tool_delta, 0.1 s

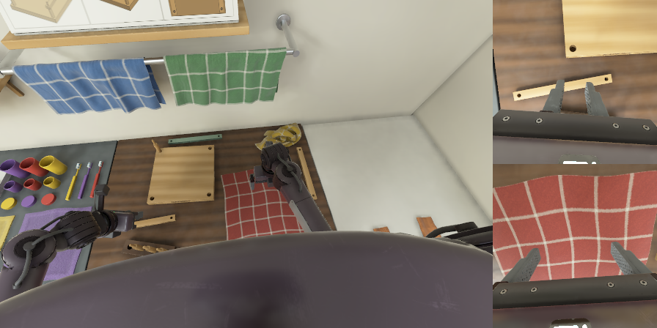R 85 713 317, 0 100 0, 99 0 14, 110. L -369 652 182, 3 91 42, 100 0 -7, 32. Base. Head -8 60. Camera 1557, 0 87 50, 100 0 0

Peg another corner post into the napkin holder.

R500500500 L471505486500500500500 B500500500
